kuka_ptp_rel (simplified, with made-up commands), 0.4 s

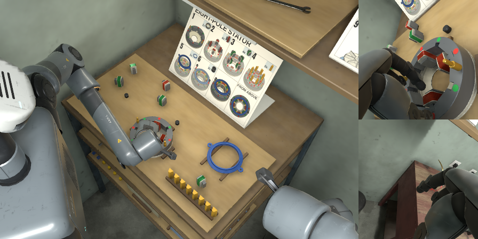R joints 63 84 -34 104 -99 82 -145, 555 -243 494, 0 0 -100, 100 0 0, 71, tips 17 -13 122, 29 105 124, 6 44 75, -13 40 67. L joints 18 62 -71 125 19 -112 129, 337 309 76, -27 21 -94, -44 -90 -7, 20, tips 16 -21 124, 25 -68 125, 6 -45 63, -14 -43 56. Torso joints 861. Base. Camera 240 -393 1200, 17 55 -82, 95 -31 -1

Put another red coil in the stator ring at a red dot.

R: PTP_REL {A1 0.09, A2 -0.11, A3 -0.05, A4 -0.09, A5 -0.06, A6 0.06, A7 -0.01}
L: PTP_REL {A1 1.16, A2 2.28, A3 0.63, A4 1.18, A5 1.87, A6 0.56, A7 -0.59}
L: GRIP(24.3)
L: SET_thumb({thumb_x 0.7, thumb_y 1.8, thumb_z 0.0})
L: SET_index({index_x 1.0, index_y -4.4, index_z -0.1})
L: SET_middle({middle_x 0.0, middle_y 0.5, middle_z 7.1})
L: SET_ring({ring_x -0.1, ring_y 2.7, ring_z 7.8})
